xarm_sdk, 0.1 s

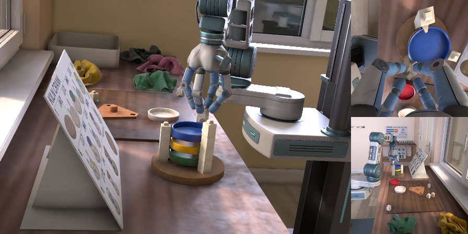R 385 294 159, 0 0 -100, 83 -55 0, 29, tips 0 -23 158, 23 0 158, 0 25 158, -24 0 157. Camera 650 1476 509, -15 -94 -31, -99 13 9
arm.set_servo_cartesian([385.5, 293.5, 158.9, -180.0, 0.2, 56.5])
arm.set_gripper_position(154)
arm.move_thumb(0.0, -23.3, 157.8)
arm.move_index(23.2, 0.0, 158.0)
arm.move_middle(0.0, 24.8, 157.8)
arm.move_ring(-24.4, 0.0, 157.2)

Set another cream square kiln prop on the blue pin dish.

arm.set_servo_cartesian([399.0, 281.3, 182.7, -180.0, 0.2, 56.5])
arm.set_gripper_position(278)
arm.move_thumb(0.0, -35.3, 156.8)
arm.move_index(35.1, 0.0, 156.9)
arm.move_middle(0.0, 35.8, 156.8)
arm.move_ring(-35.4, 0.0, 157.2)
